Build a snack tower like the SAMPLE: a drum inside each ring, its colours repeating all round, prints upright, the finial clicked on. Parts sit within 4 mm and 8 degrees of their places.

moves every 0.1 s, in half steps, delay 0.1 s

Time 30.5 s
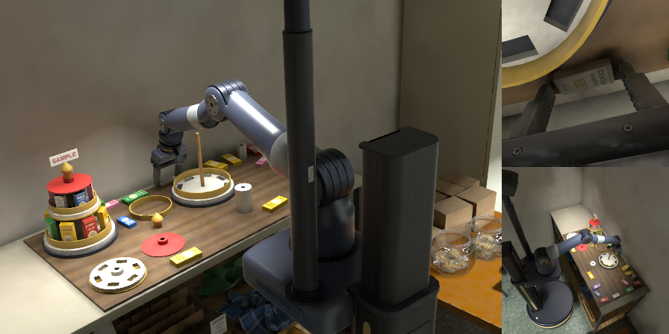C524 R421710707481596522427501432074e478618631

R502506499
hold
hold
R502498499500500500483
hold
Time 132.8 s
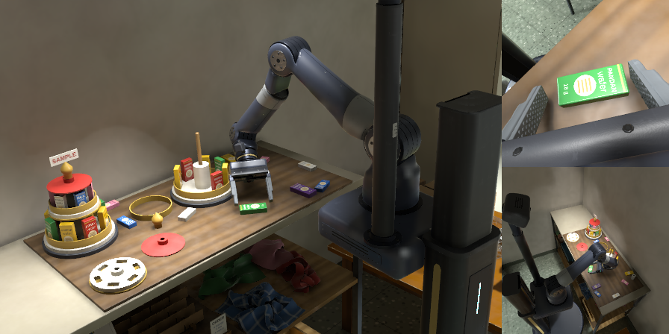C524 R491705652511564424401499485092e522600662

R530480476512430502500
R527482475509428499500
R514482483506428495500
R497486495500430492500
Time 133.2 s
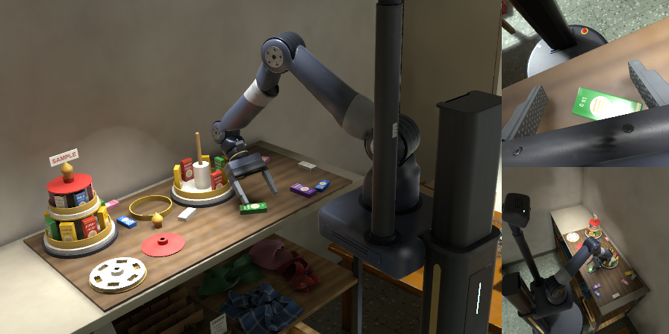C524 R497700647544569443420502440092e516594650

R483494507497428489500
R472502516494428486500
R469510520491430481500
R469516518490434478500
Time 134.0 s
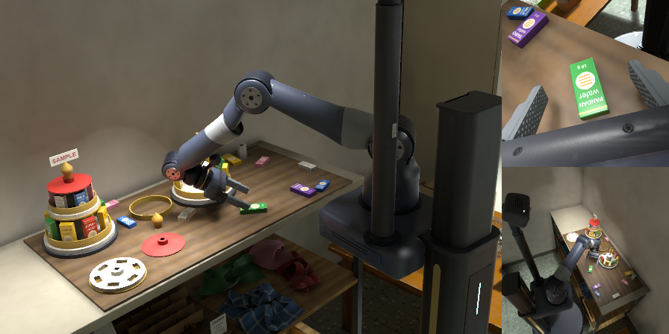C524 R487702652586551503504501400092e497615632

hold
hold
R502502499499500502460
R502506499499500502460
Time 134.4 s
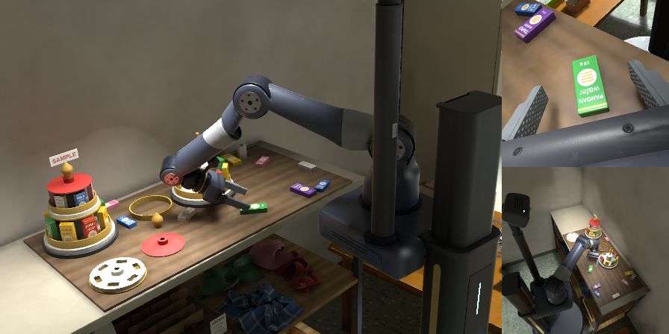C524 R486703652587550506507500400092e496617631

R502508501500500500460
R504512501500502500468
R504518501
R504524501
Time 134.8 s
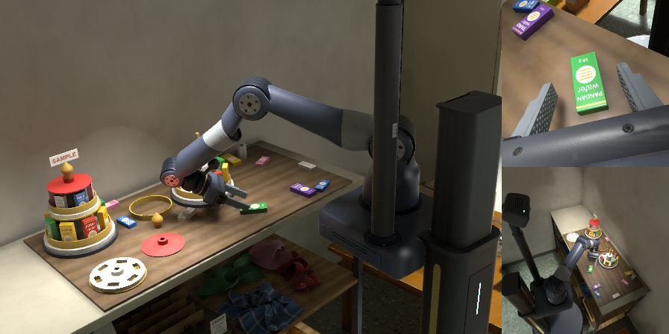C524 R486705652586550506507500400064e496618631

R502522501
R502516501
R502508499
hold
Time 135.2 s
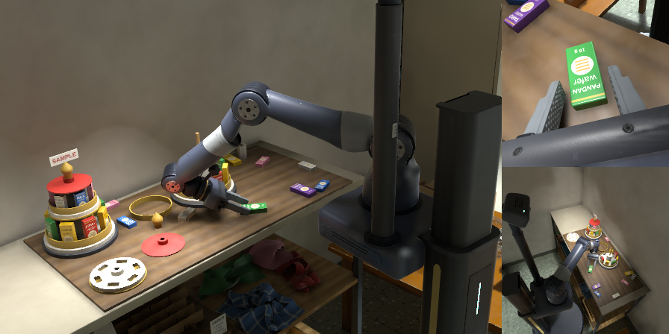C524 R486710652587550506506500400050e495622632

hold
hold
R502498501500500500481
hold
hold
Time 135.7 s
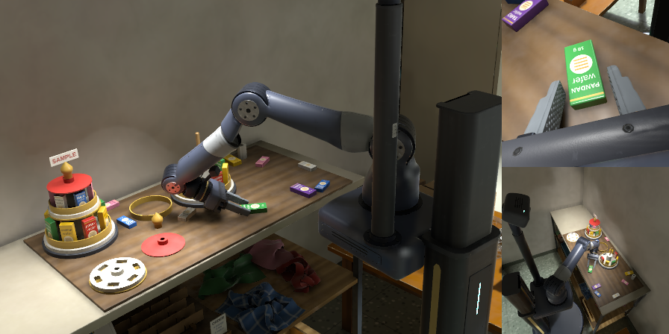C524 R486710652587550506506500400045e495622632

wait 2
R502498499500500500495
R502492499502500501500
R502482499
R500466500511506505500
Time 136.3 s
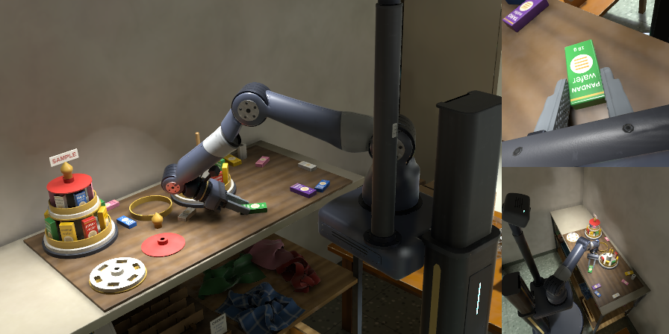C524 R486710652587550506506500400035e495622632

R494450498524514511500
R486444498538522518500
R478444497550530522500
R471450499556536523500
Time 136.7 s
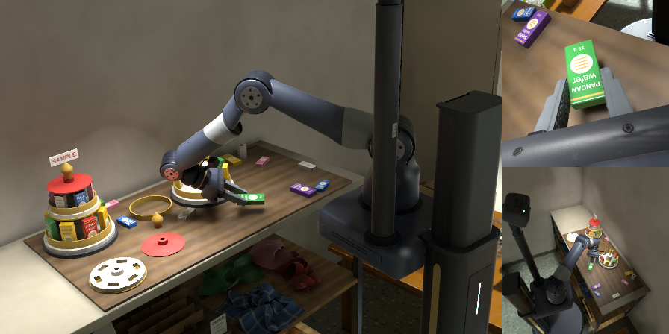C524 R484700652583556507496518402035e498612630

R463456505557538526500
R459462510554540527500
R457466516552542528500
R456474522549542530500
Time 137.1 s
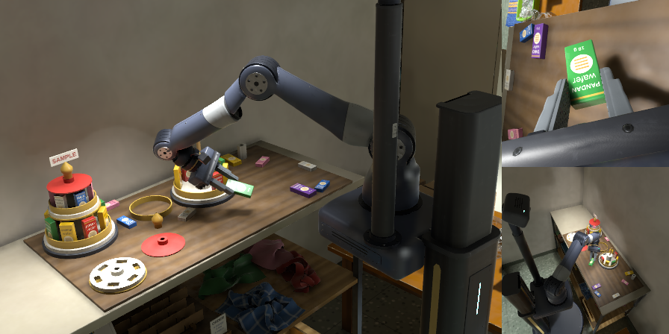C524 R478692653575566510468549419035e501603629

R454478526549544530500
R454480526548546529500
R454482528545548531500
R453484532543550532500
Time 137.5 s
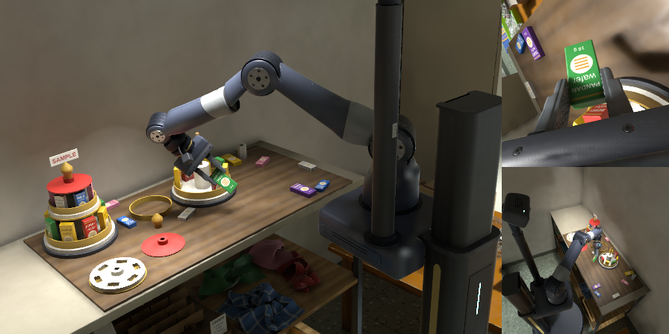C524 R466686658561577515431562464035e502601629

R455488532540552533500
R457490533538552533500
R456492535538552535500
R457496533536552534500
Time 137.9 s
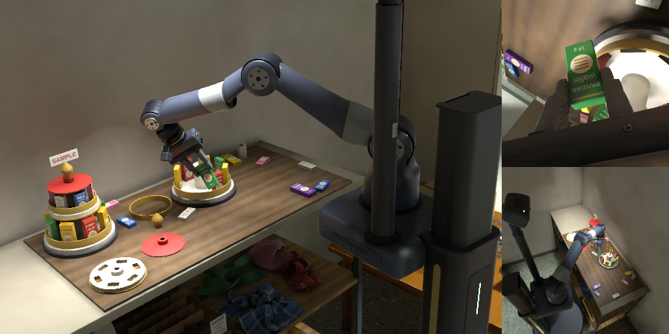C524 R455683666548586519412546513035e503602631

R454498534533554535500
R456502535531556537500
R461508532527554535500
R469512526522544530500
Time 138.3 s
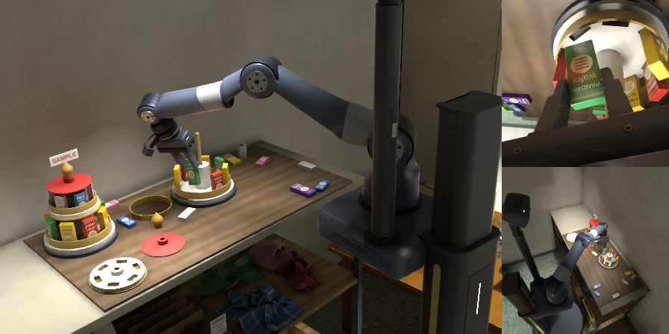C524 R445683673534591525419515557035e502604633

R481510515514528521500
R489504507509518513500
R498500501
hold
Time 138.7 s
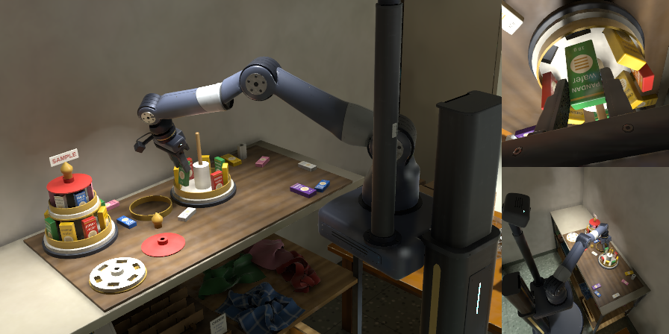C524 R439686677525592529435494576035e501606634

hold
hold
R502514501
R502528501
R501532498
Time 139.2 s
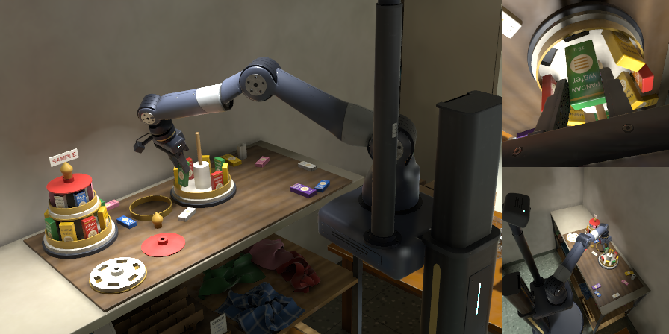C524 R439687677525592529436494576035e501607634

R499526496
R499516496502500501500
R501512498
R508506500
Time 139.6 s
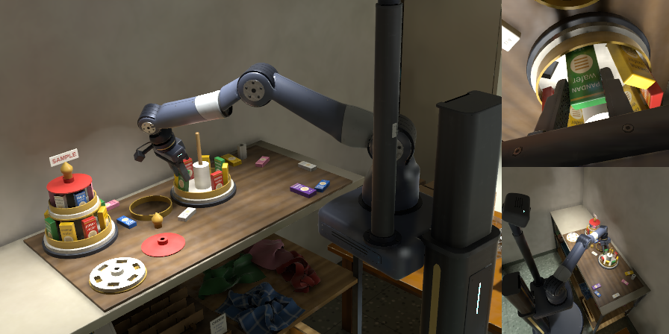C524 R438693677525592529436493576035e500610634

R515502500
R511504499501500496500
R502504499502500488500
R496506499503500482500
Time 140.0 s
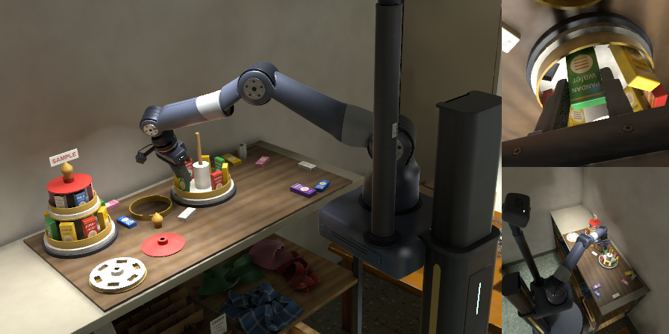C524 R439694677525592530435493576035e500609634

R494508498504500480500
R494508498505500485500
R496506499504500489500
R499500498
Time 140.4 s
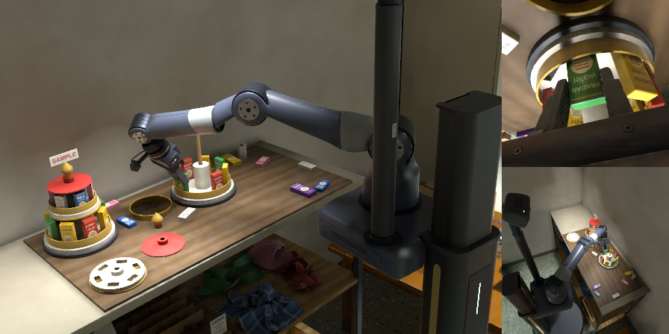C524 R437696676536588532435499576035e495624633

R501500498501500498500
hold
hold
R502500499500500500515
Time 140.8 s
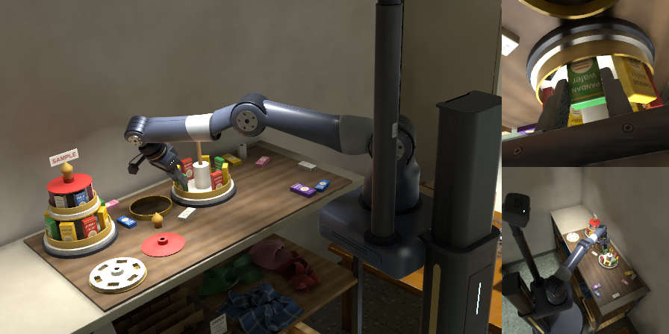C524 R437696676539586533435500576035e494630633

hold
hold
R504496501
hold
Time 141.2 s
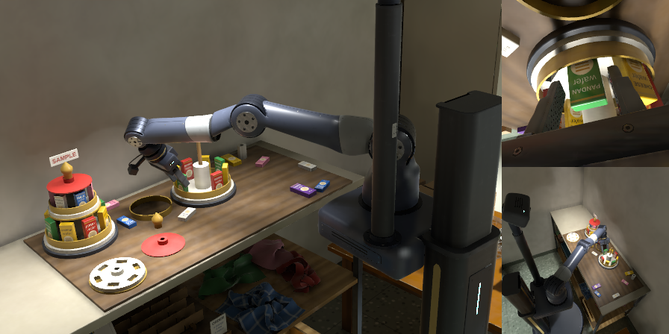C524 R437697676539586533435501576050e494630633

R502488499
R502476499
R502454499
R504432499498496501500
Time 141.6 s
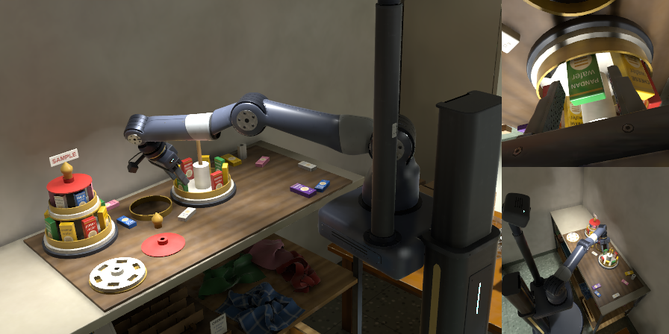C524 R436694676539586533435500576050e494629633

R509410499489486501500
R516396501484476499500
R531394509479466500500
R545406522475460501500
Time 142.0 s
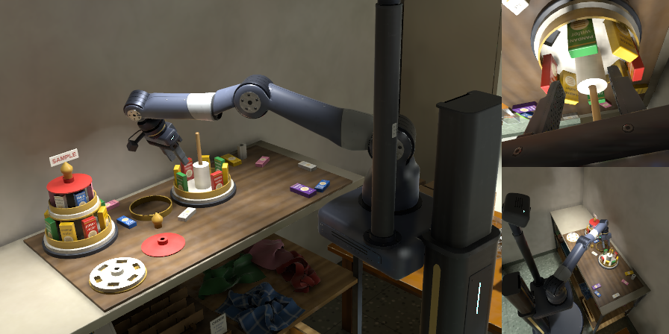C524 R438676676536588531428506569050e498615633

R561436546473456500500
R570474565473454500500
R570516580474452503500
R563546588475450505500
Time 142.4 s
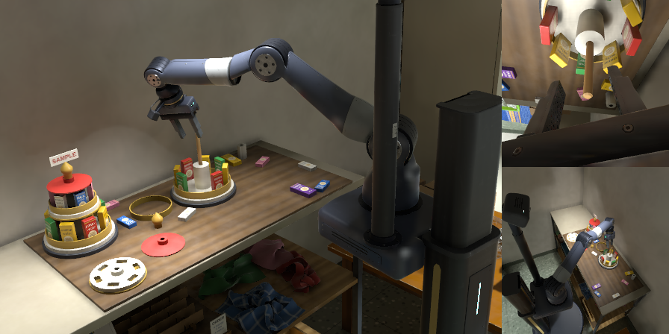C524 R450663686527594523410516539050e511593638

R555564588477450506500
R548572588479450506500
R543576586481450507500
R540580588483448509500
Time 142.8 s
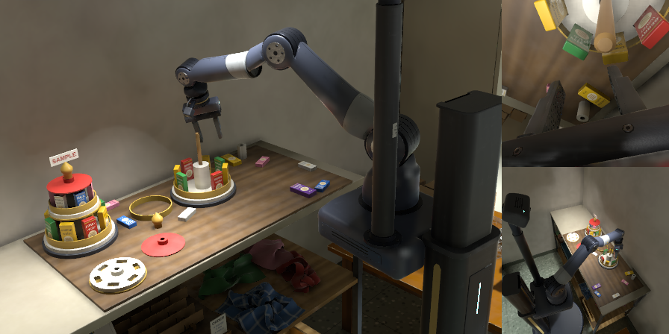C524 R462676705516598513401516500050e518592651

R538580589484446512500
R537578591484448512500
R536572588488456511500
R534562581493466510500
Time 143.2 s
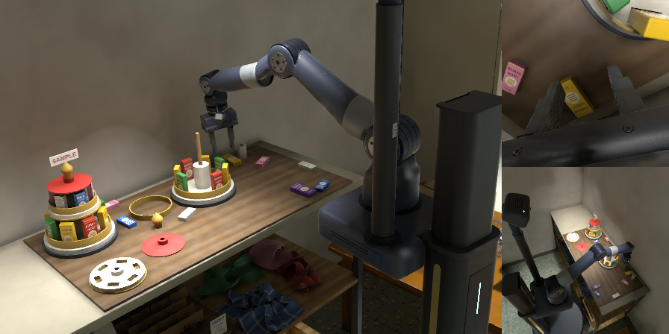C524 R469692722506600505407508464050e522604666

R527542563496478507500
R519524541499490502500
R509508519
R505502506500500500500
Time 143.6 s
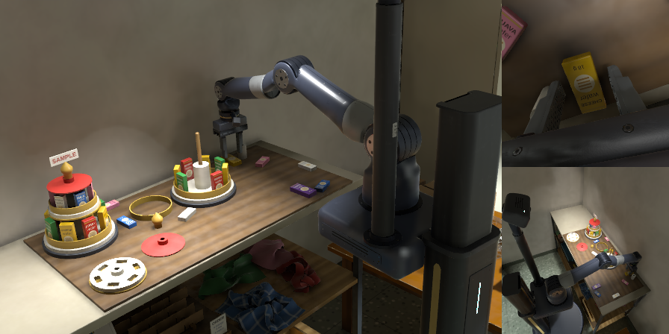C524 R475704739500600500417500444050e525618676

R502498499
hold
R501498498
R502508499
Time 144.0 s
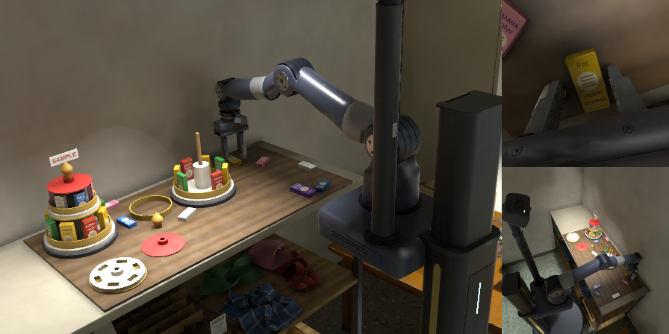C524 R476705740500600500417500444050e526619676

R502518499
R502524499
R502528499
R502524499
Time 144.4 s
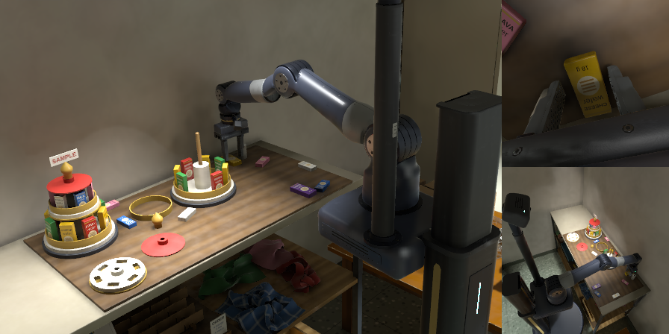C524 R476708740500600500417500444050e525621677

R502514499
R502506499
hold
hold
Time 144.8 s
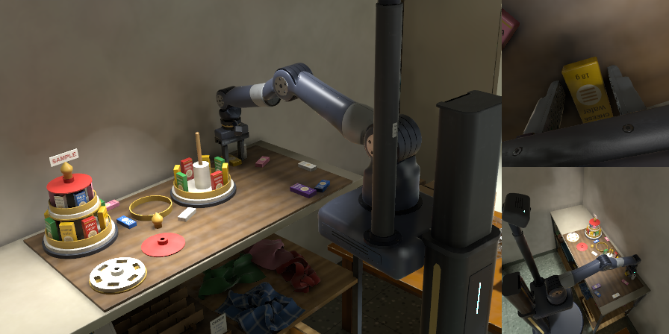C524 R476712740500600500417500444050e525623677

hold
R501498498500500500481
hold
hold
hold
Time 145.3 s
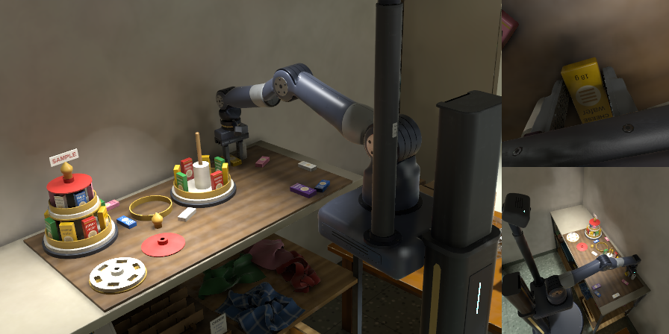C524 R476712739500600500417500444036e525623677

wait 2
R502492499502500501495
R502482499
R505468491500508500500
R508458480500520500500
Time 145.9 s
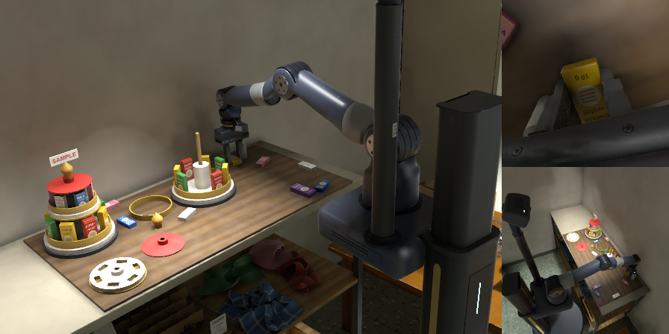C524 R476711739500600500417500444035e525622677

R516458463499534502500
R521468446498550501500
R527482433498558499500
R530492421498564499500
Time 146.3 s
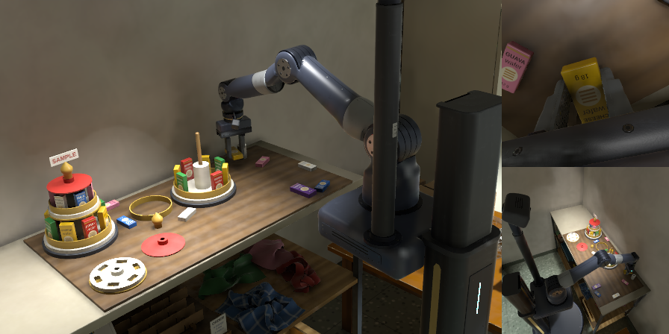C524 R479703732499600500406499467035e527607672

R533500418498568499500
R531510420498570499500
R528520429498562499500
R523530444500552500500
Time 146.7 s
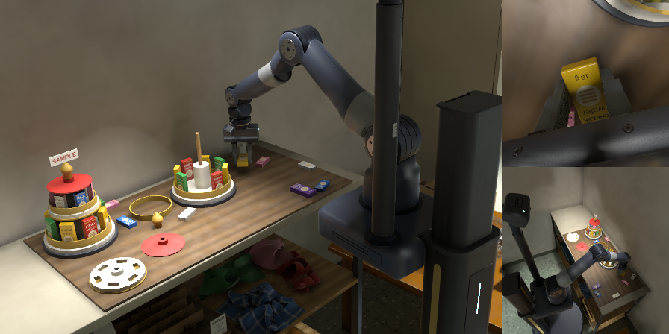C524 R485703715500600500401500517035e530593664

R515534465500536500500
R507530483500516500500
R504522495
R502512499
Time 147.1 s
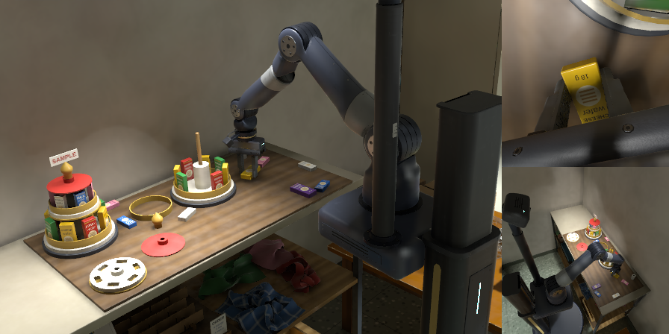C524 R488710706500600500410500543035e529592662

R502504501500500500500
hold
hold
hold
